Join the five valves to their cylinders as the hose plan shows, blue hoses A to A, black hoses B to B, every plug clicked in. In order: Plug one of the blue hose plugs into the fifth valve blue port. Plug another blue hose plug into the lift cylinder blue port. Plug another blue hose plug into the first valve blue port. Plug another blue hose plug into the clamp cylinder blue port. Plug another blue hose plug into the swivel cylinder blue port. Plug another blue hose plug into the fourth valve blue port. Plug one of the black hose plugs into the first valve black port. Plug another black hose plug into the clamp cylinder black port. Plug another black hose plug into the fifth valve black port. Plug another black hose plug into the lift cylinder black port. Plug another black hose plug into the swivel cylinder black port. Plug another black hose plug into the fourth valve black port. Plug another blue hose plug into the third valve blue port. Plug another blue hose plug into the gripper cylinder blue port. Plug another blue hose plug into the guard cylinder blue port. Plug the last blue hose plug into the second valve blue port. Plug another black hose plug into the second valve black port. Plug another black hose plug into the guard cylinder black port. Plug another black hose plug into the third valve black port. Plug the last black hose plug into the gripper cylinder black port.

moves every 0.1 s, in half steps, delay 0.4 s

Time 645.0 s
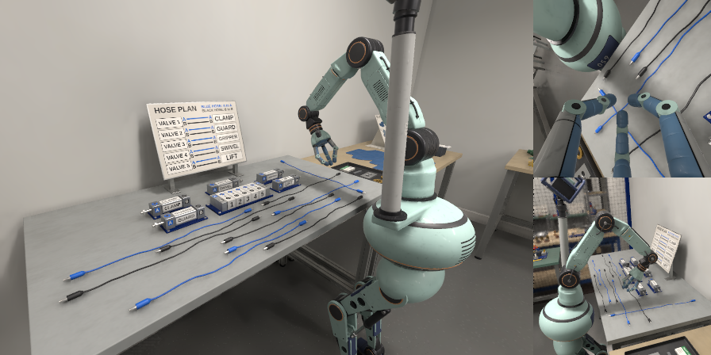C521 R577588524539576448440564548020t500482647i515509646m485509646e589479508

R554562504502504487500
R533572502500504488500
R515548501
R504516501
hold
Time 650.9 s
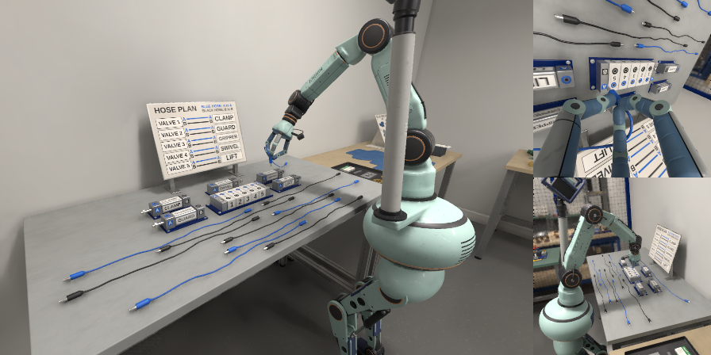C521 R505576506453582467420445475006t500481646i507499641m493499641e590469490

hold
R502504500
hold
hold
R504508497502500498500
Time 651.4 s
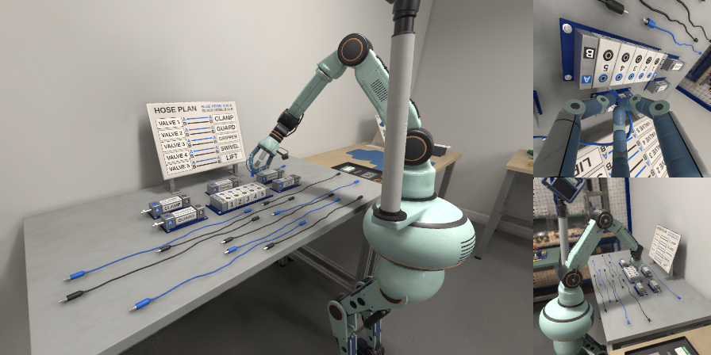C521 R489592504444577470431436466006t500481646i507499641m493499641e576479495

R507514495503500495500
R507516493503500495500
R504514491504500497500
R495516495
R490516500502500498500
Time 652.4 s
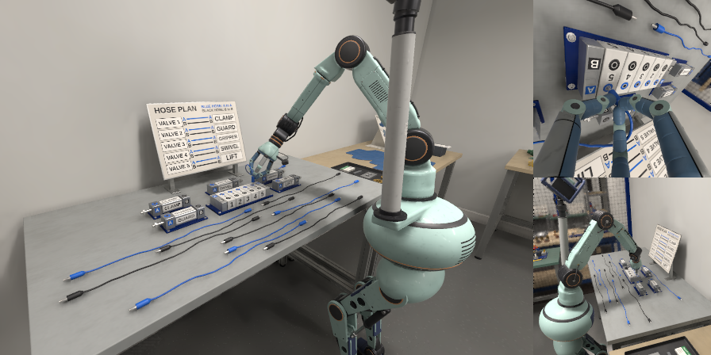C521 R490597502446580472429439464006t500481646i507499641m493499641e574481495

R502530502m514494490
R500528502m514494491
R502524502
R502520502
R500516500
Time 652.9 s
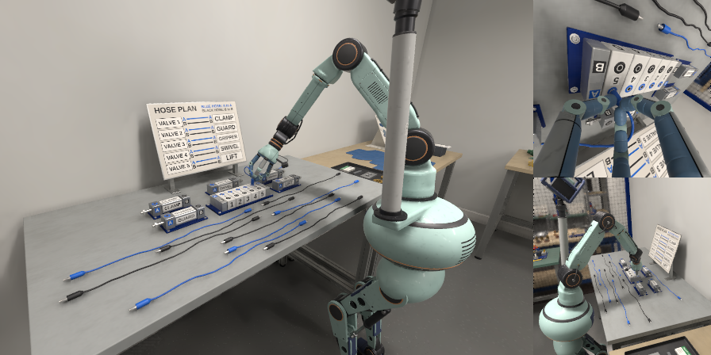C521 R490600503446579472429439464005t500482646i507501641m493502641e572482497

R496506499
R495498495
R495494497
R498494498i486495492m514495491
Ri486497492
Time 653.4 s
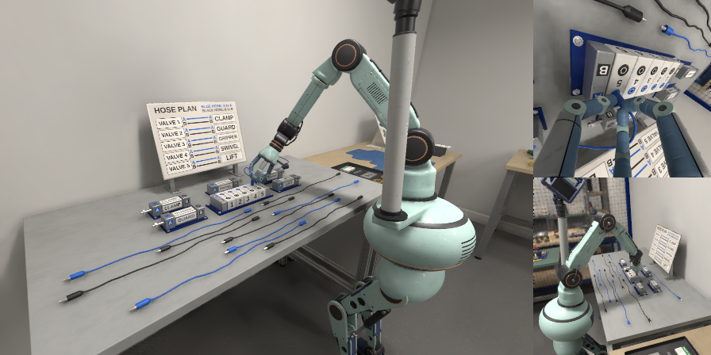C521 R491601503445579472430439464007t500483646i507505641m493505641e572483497

Ri485498491m515498491
Rm516498491
hold
Rt500500501i506507504m494507504
Ri513512507m487512507
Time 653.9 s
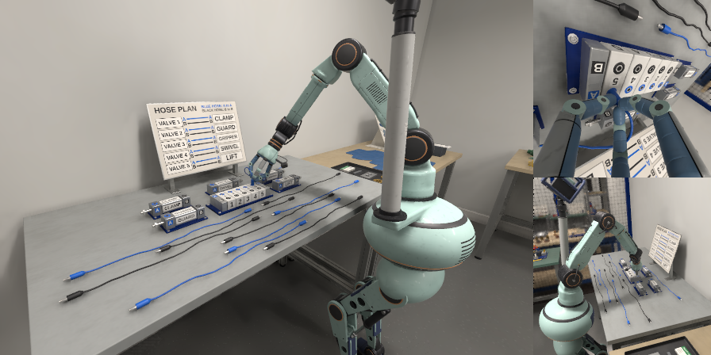C521 R490600502446580472429440464005t500482646i506499641m493499641e572482496

R504494501i515514507m486514507
R520462510i509509504
R539426521i501501500m499502500
R541412531504500497500t500500499i497498499m503498499
R537420544509498492500i497497499
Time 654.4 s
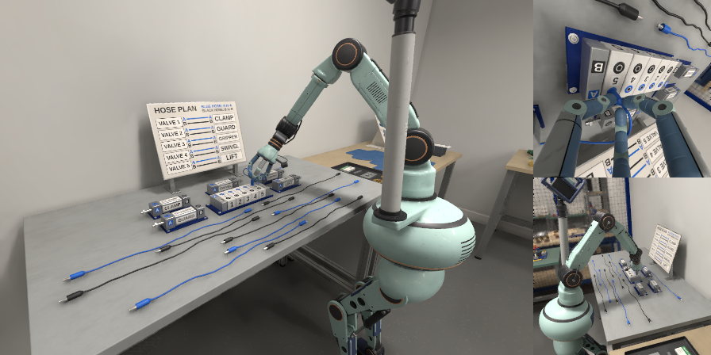C521 R490600503446580472429440464017t500482647i514507646m486507646e572482496

R538450566514496487500m502498499
R545478585517496484500
R549492594519494484500
R552498596521494482500
R551502594520494480500
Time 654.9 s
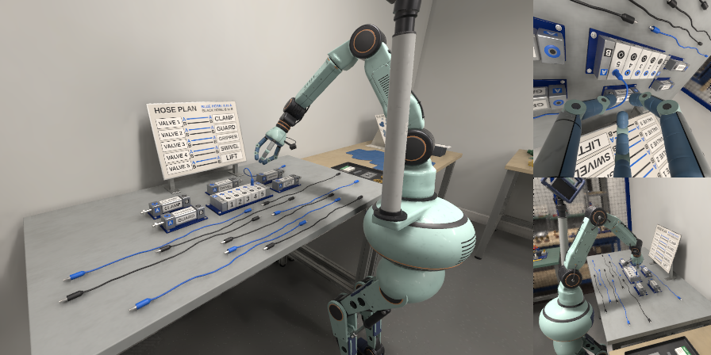C521 R499581511449582476427443461022t500482646i517510647m483510647e585472492

R551502594520494480500
R551502594522494479500
R551500594522494479500
R552500596522496479500
R552502596520494480500
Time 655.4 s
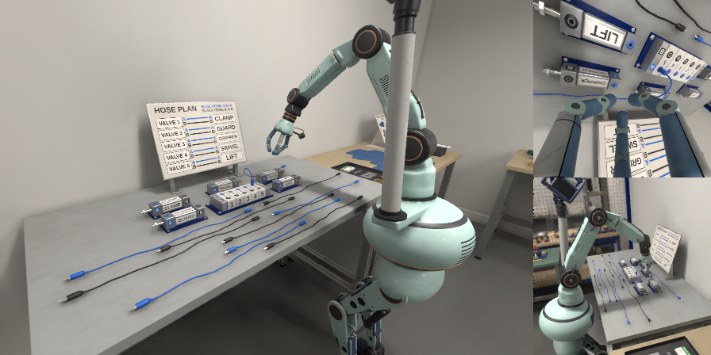C521 R513580536463592489423463448021t500482646i516509647m484510646e589472496

R549502594520494480500
R550502596520494480500
R551502594520494478500
R551502594520494478500
R551502594520494478500
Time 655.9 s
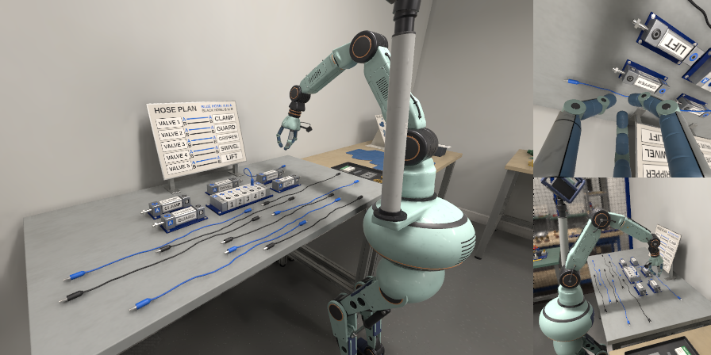C521 R527580562480598505422487439021t500482646i516509647m484510646e590475502

R549504594520494478500
R550502596520494478500
R552502596520494478500
R552504596520494476500
R551504594518494476500
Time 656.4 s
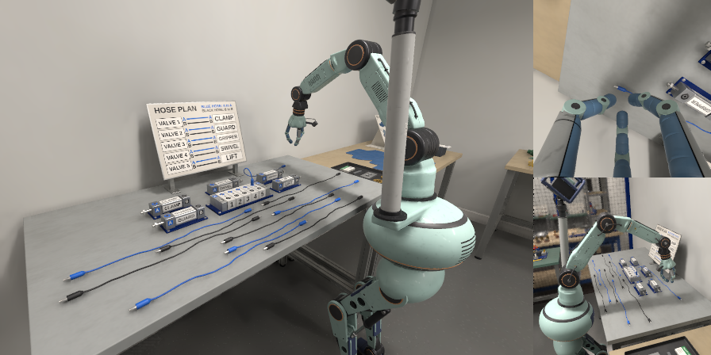C521 R541580588499598521426513435021t500482646i516509647m484510646e589480511

R551504594518494476500
R549504594518494476500
R549504594518494476500
R551506594518494476500
R551518592518494476500
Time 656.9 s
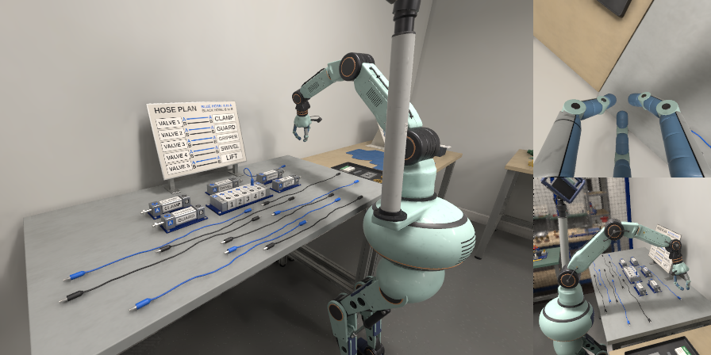C521 R555580614517591537435538435021t500482646i516509647m484510646e587490521

R545530583516494478500
R527524552511496485500
R508510519
hold
hold
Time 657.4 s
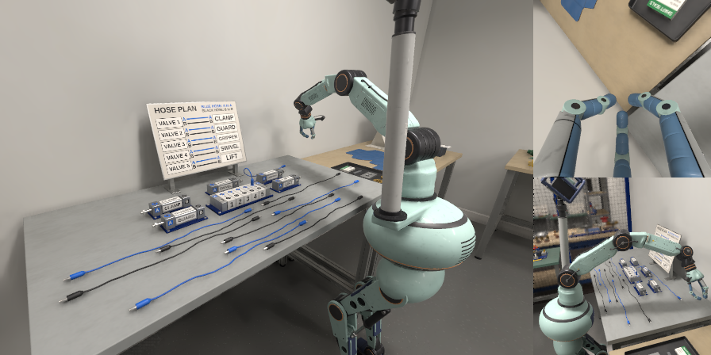C521 R569582639533580551449560438021t500482646i516509647m484510646e587504533

hold
B499502501
B497507502
B495512503
B493517503
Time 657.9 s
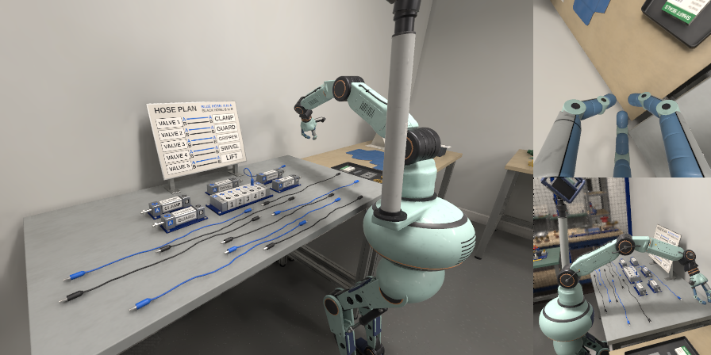C521 R572584644535577554452564440021t500482646i516509647m484510646e587510536

B491521504
R500500498 B490525506
B488529507
B487532507
B486534508
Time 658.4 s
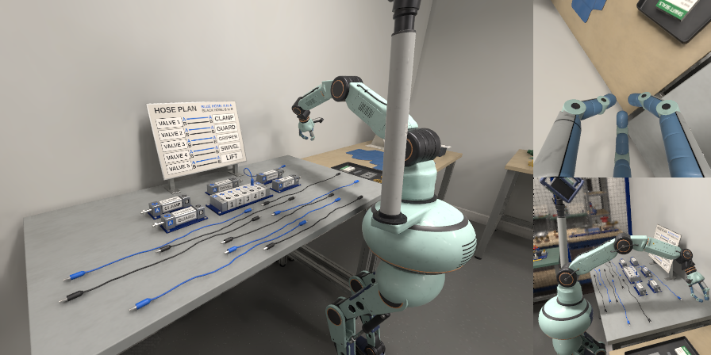C521 R567584638535577554453564440021t500482646i516509647m484510646e584510531

B485535509
B484536509
B484537508
B485537508
B485536508
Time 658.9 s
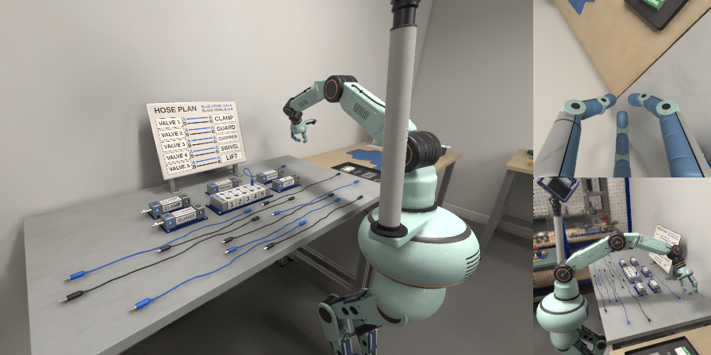C521 R553584621533577555454564438021t500482646i516509647m484510646e573510515

B485534508
B486532508
B488529507
B489527506
B491523505
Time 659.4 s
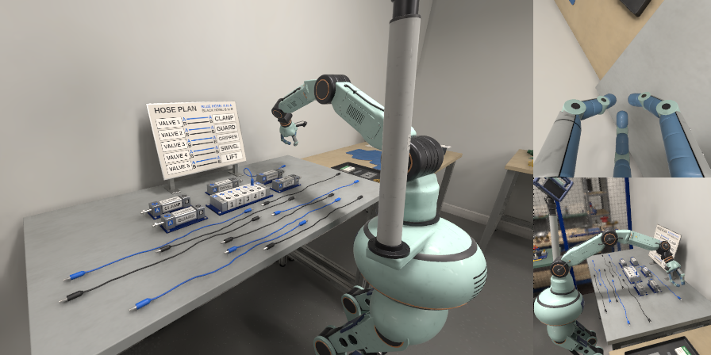C521 R537584600532576556456564437021t500482646i516509647m484510646e560510495

B492519505
B494514504
B496509502
B498504501
hold
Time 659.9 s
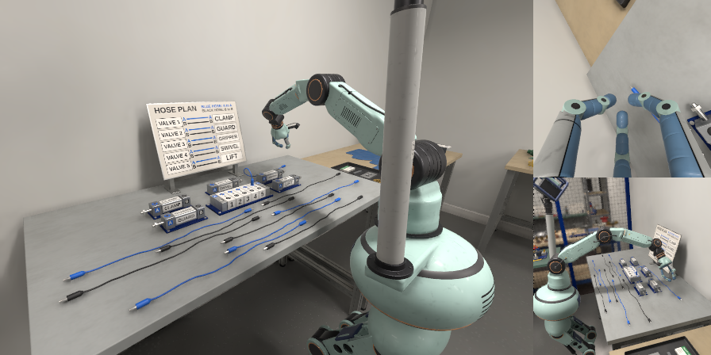C521 R525584584530576557458564436021t500482646i516509647m484510646e551510479

hold
hold
hold
R499540516503500495500
R500584531508498490500
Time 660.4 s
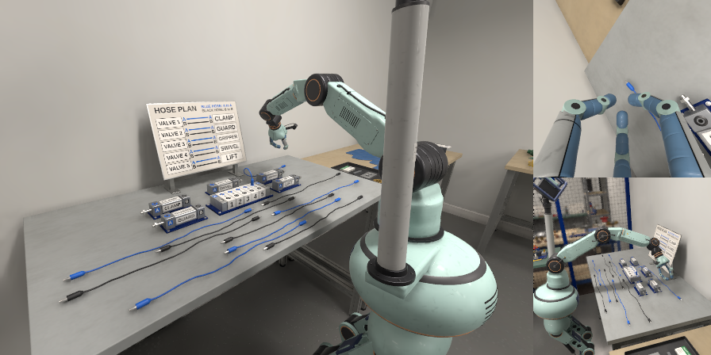C521 R523584580530576557458564436021t500482646i516509647m484510646e549510475

R498606529510498488500
R497596517510498488500
R499560504
R500520500
hold
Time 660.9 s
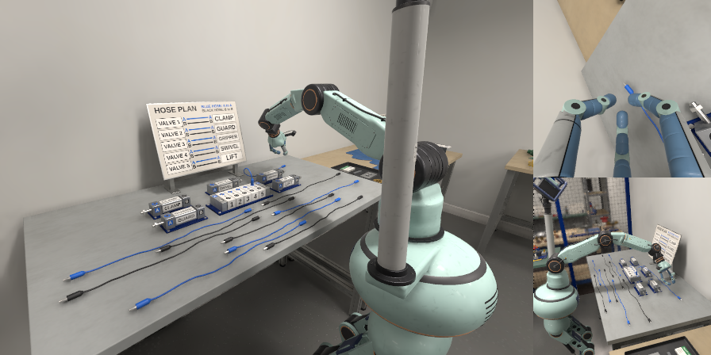C521 R523595585533573560462568438021t500482646i516509647m484509646e547517478

hold
hold
R500458500500500498500
R500416500
R495398497
R491408494
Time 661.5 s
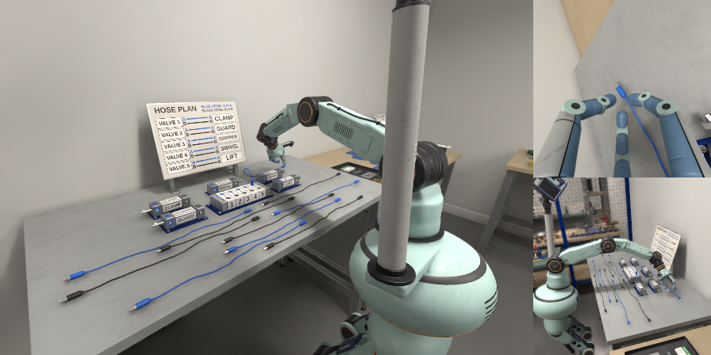C521 R523606586535570562465572440021t500482646i516509647m484509646e544528480

R477442486
R467484478500500500500
R475502485
R491502494
hold
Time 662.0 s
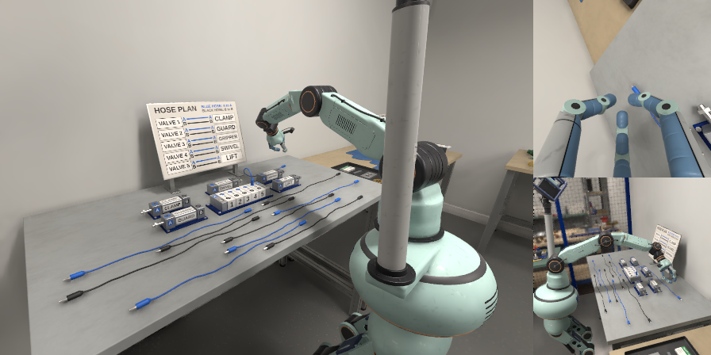C521 R522586585536569563466572440021t500482646i516509647m484509646e545518477

hold
B500499500
R500500500 B501495500
B503488500
B505484499
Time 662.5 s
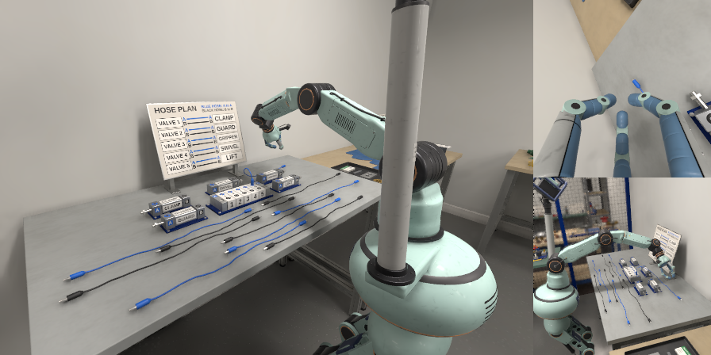C521 R517584582536569563466572440021t500482646i516509647m484509646e543517475

B504485499
hold
hold
hold
hold
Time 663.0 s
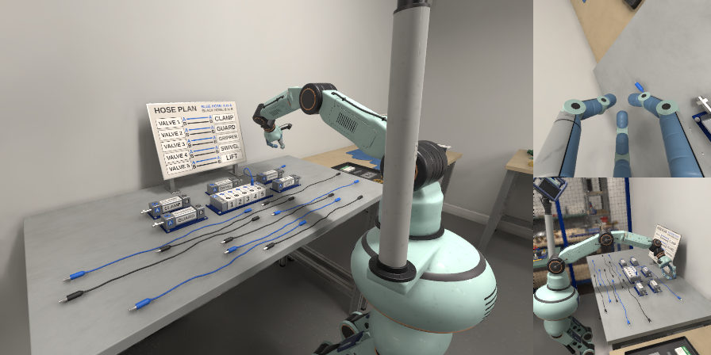C521 R520584586536569563466572440021t500482646i516509647m484509646e546517479

hold
hold
hold
hold
hold
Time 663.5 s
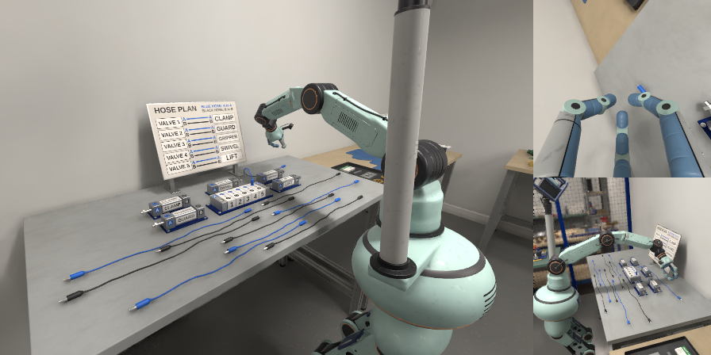C521 R521584587536569563466572440021t500482646i516509647m484509646e547517480

R498542498
R495584497
R493602497500498500500
R496590499
R500556498
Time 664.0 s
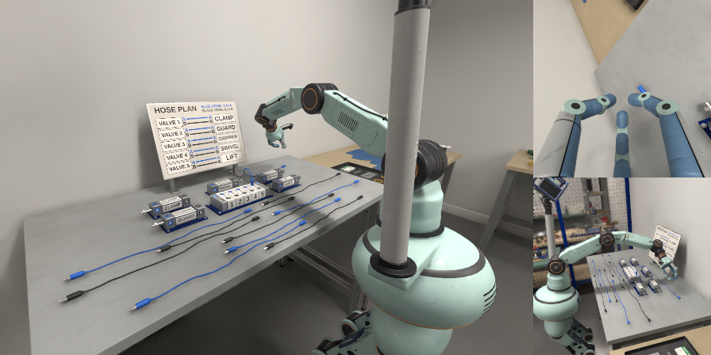C521 R521584587536569563466572440021t500482646i516509647m484509646e547517480

R500520500
hold
hold
hold
R508524521
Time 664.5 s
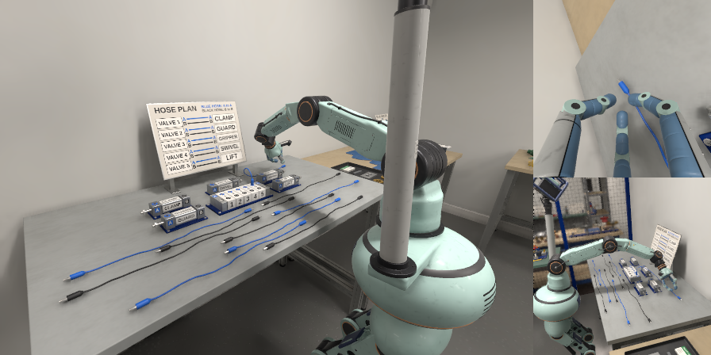C521 R520606587536569563466572439021t500482646i516509647m484509646e545528483

R518548537
R519554535
R512542520
R505524507
R500512502
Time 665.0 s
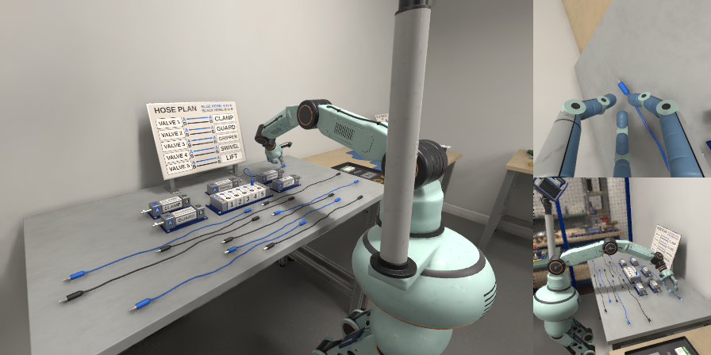C521 R521609589535570562466572439021t500482646i516509647m484509646e545531484

Rm500502501
Ri500504501m500503502
Rm499504502
Ri500506501m498505502
Ri489497500m511496499
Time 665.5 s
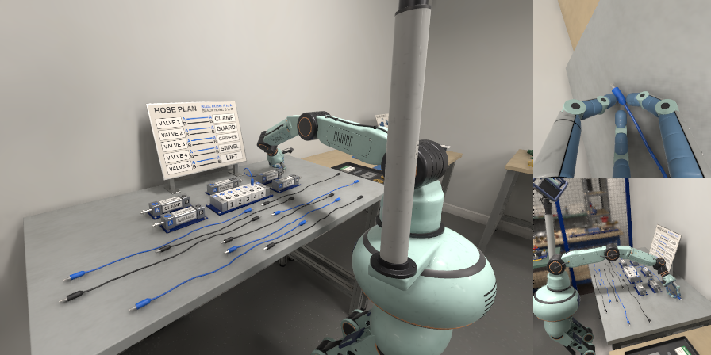C521 R523616593535569563466572440019t500482646i516506646m485506645e546541487

Ri483493492m518492490
Ri485494492m516493490
Ri489496493m511495492
Ri490499495
Ri489499495m511497494
Ri488498494
hold
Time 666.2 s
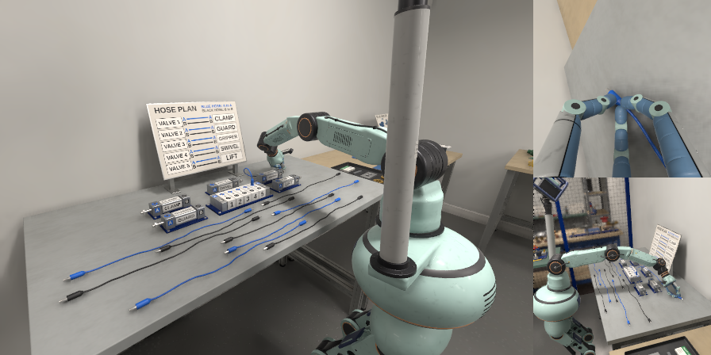C521 R523617594535570563466572439005t500482646i508500643m494501642e546542487

hold
hold
R502454500500500508500
R502408500497500517500
R502392500495502525500
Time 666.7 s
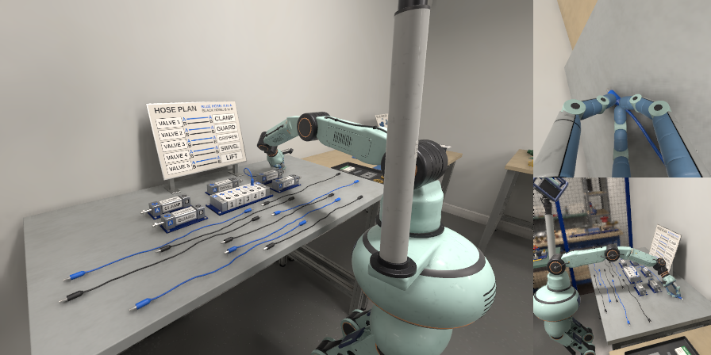C521 R523617594535569563466572439005t500481646i507500643m494500642e546542487

R502404500492502532500
R502406498489502537500
R502410489487502537500
R500418469487504535500
R498430449485504536500
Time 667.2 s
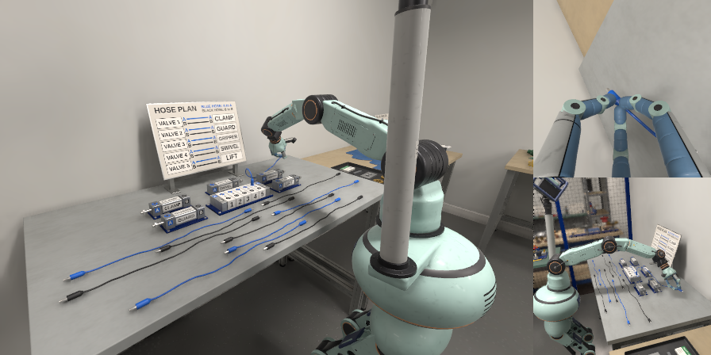C521 R523600593525575561456565438005t500481646i507500643m494500642e549526486

R497450431480504534500
R497470421478504531500
R493488416473506530500
R493498416471506528500
R494500418468506525500
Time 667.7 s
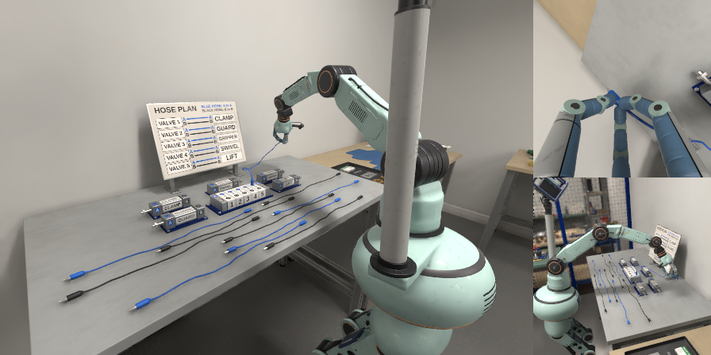C521 R523578585500586551436539434005t500481646i507500643m494500642e560503480

R494500418467504521500
R493502422465504519500
R495502424463506518500
R496502427462504516500
R494502430462504514500
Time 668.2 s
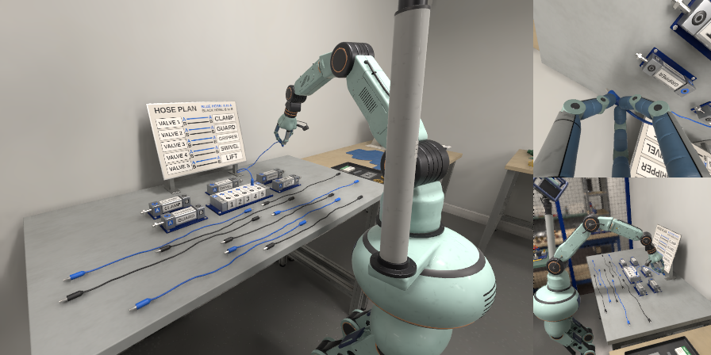C521 R521576562480593530426505433005t500481646i507500643m494500642e567487470

R494504430462504512500
R495504432462504512500
R495506434461502510500
R495512434459502508500
R495526434459502508500
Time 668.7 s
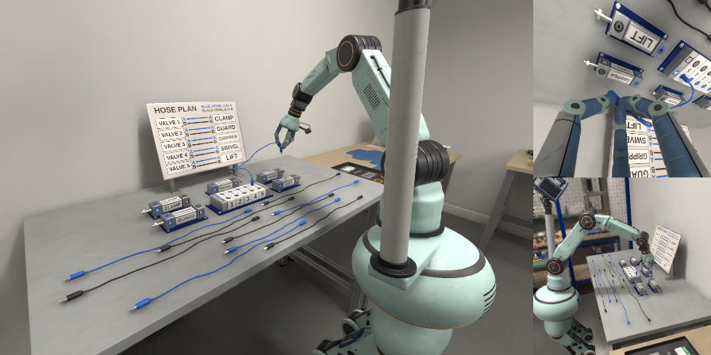C521 R519576541466594501424473441005t500481646i507499643m494500642e570483467

R495542436463502507500
R497570452473500505500
R496588470482500502500
R497562486
hold
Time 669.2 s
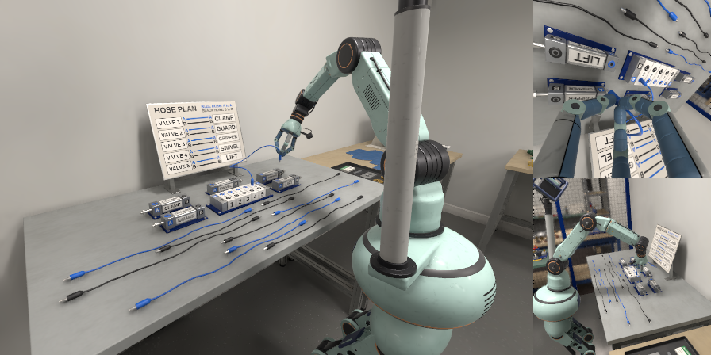C521 R517579523458586471425449457005t500481646i507499643m494500642e571484469

hold
R502500500
hold
hold
hold
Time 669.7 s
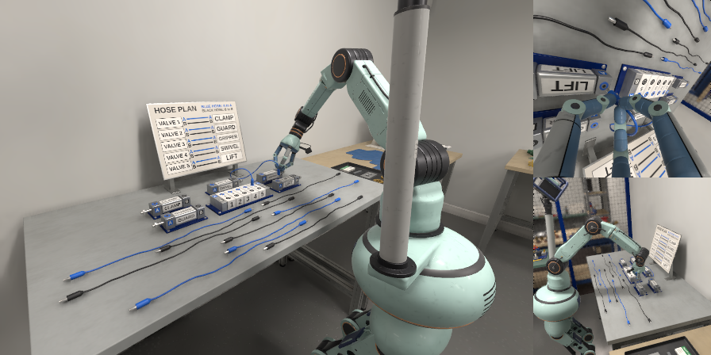C521 R517592516457582461426444463005t500481646i507499643m494500642e569491475

hold
R500506502498500502500
R500512502497498505500
R503514504497498505500
R501512504497500505500
